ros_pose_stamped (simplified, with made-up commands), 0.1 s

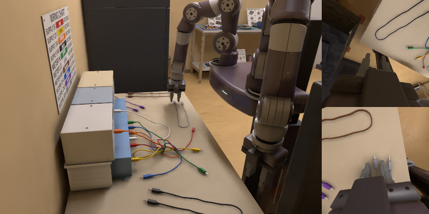R 242 -380 833, -2 -31 -95, -100 8 0, 30. L 200 445 957, -10 -18 -98, 41 -90 12, 32. Base. Camera 551 933 1415, -15 -89 -43, -99 16 1
right_pose: {position: {x: 0.2420, y: -0.3805, z: 0.8328}, orientation: {x: 0.668, y: -0.727, z: 0.109, w: 0.116}}
right_gripper: {position: 0.0299}
left_pose: {position: {x: 0.2000, y: 0.4448, z: 0.9567}, orientation: {x: 0.973, y: 0.205, z: -0.069, w: 0.076}}
left_gripper: {position: 0.0316}
base: {forward: 0.0000, left: 0.0000, turn_left: 0.000}

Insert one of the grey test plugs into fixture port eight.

right_pose: {position: {x: 0.2410, y: -0.3806, z: 0.8225}, orientation: {x: 0.669, y: -0.726, z: 0.111, w: 0.116}}
left_pose: {position: {x: 0.1998, y: 0.4448, z: 0.9567}, orientation: {x: 0.973, y: 0.205, z: -0.069, w: 0.076}}
